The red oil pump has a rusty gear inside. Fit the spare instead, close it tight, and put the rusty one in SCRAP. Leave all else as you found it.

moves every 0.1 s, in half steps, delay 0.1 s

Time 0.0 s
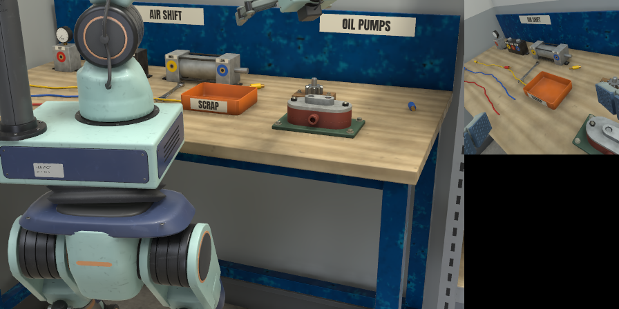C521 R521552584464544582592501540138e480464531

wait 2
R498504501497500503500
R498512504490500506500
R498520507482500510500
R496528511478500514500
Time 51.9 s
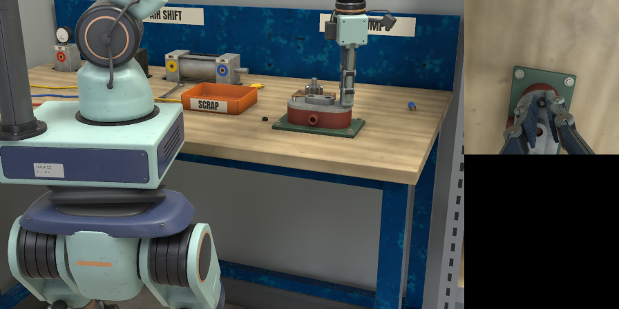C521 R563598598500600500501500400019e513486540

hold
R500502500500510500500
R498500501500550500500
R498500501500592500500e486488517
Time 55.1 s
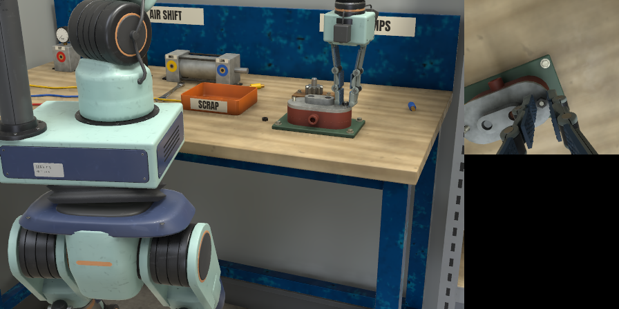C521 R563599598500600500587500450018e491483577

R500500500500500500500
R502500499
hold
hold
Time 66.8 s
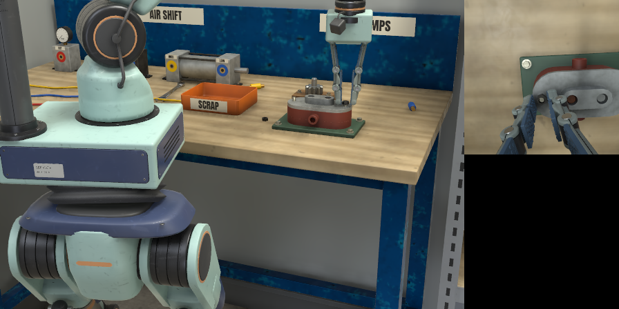C521 R563598598500600500414500550019e504481554

R500502500500614500500
R500500500500612500500
R500500500501614502500
R500500500501616502500
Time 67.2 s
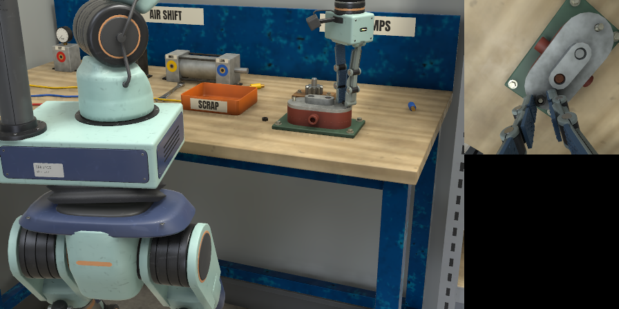C521 R563598598500600500473500596019e500480561

R500500500498614501500
R500500500498614501500
R500500500500614500500e487502522
R500500500500614500500
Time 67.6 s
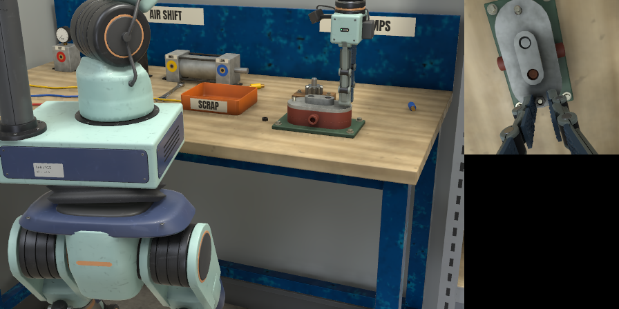C521 R563598598500600500565500576019e497481566

R500500500500614500500
R500502500500614500500
R500502500500614500500
R500500500501614502500
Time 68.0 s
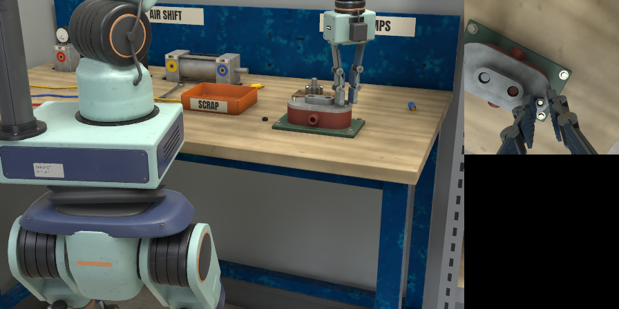C521 R563598598500600500599500510019e493482573

R500500500501606502500
R502500499500566500500
hold
R500500500498502501500
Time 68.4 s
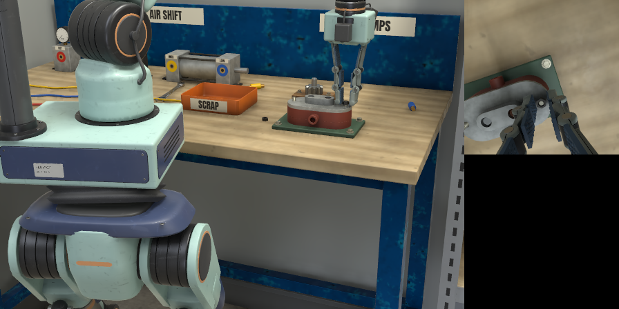C521 R563598598500600500587500450019e491483577

hold
hold
R499500498500500500481
hold
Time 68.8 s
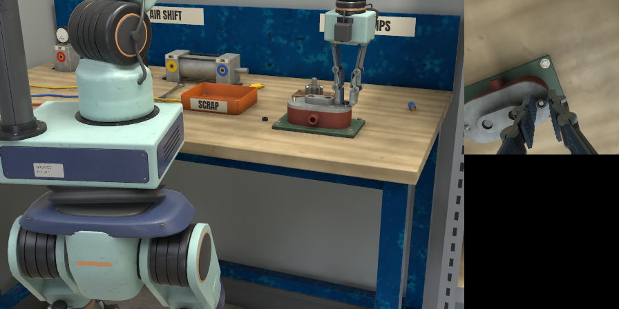C521 R563598598500600500587500450019e491483577

hold
hold
hold
hold
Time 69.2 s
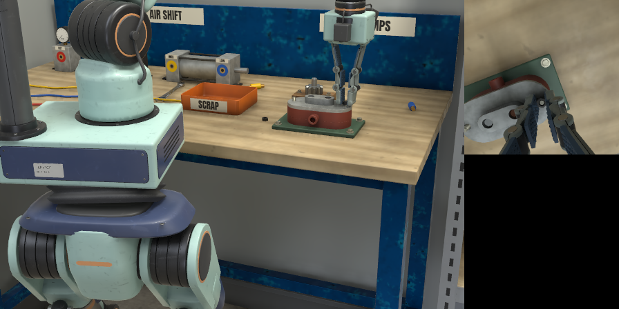C521 R563598598499600500587500450012e491483577

R503498500502492499500
R503498500502452499500
R503498500502410499500
R503498500502390499500
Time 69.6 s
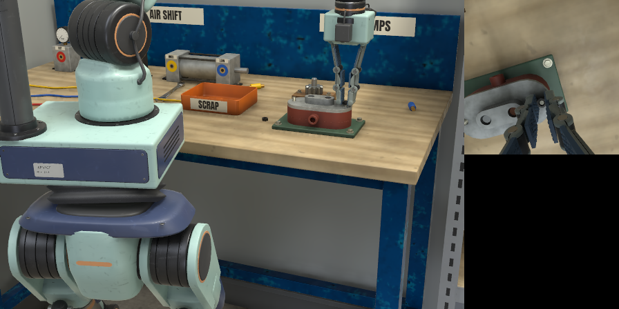C521 R563598598500600500599500483012e492482574

R503498500502386499500e518490466
R503498500502386499500
R503498500502386499500
R503498500502386499500
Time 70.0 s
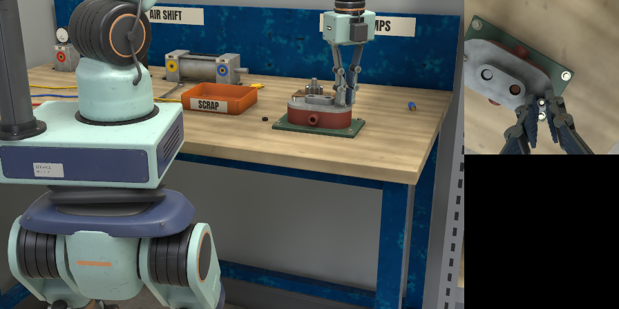C521 R563598598499600500584501555012e496481568

R504498502502386499500
R504498502502384499500
R504498502502386499500e518498466
R504498502502384499500
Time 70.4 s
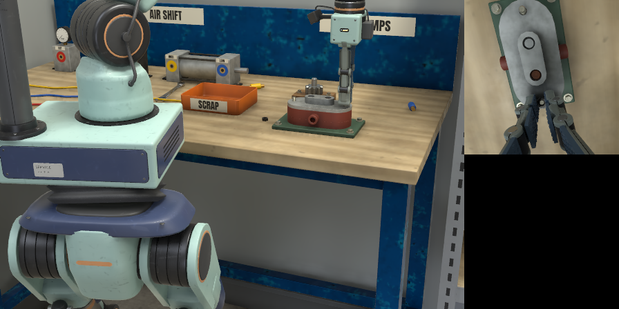C521 R563598597499600499513501599012e499480562

R505498503502386499500
R504498505503388497500
R504498505503384497500
R504498505502384499500
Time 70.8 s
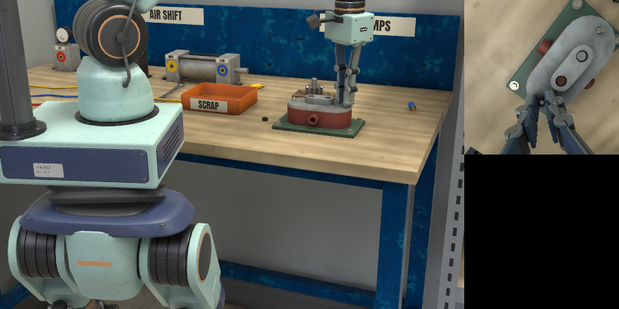C521 R563598597500600499433500574012e503481556

R504498505502386499500
R502496506503386497500
R502496506503386497500e520506465
R502494506503386500500
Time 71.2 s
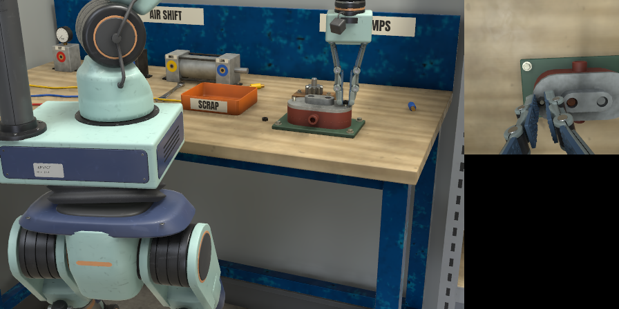C521 R563598597500600499400500498012e506482550

R502494506503386500500
R500492506503384497500
R500492506504392499500
R500496506503432500500
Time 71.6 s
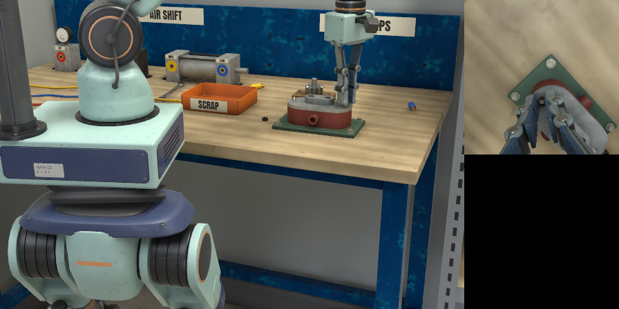C521 R563597597500600499436500423012e510483544

hold
R500500500
R499500498500500500500
R499498498
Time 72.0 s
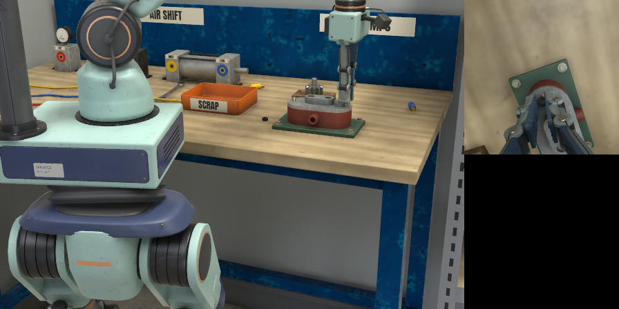C521 R563597598500600500452500412012e511484543

R500492500
R503484500
R510480499
R520482499500502500500
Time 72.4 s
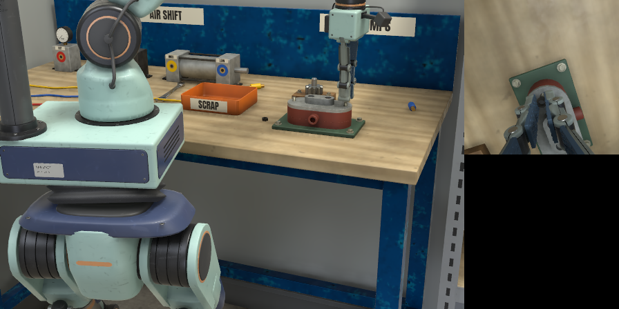C521 R564595598500600500452500412012e510483543

R534488500
R547494499500504500500
R561504501500504500500
R571514500500504500500
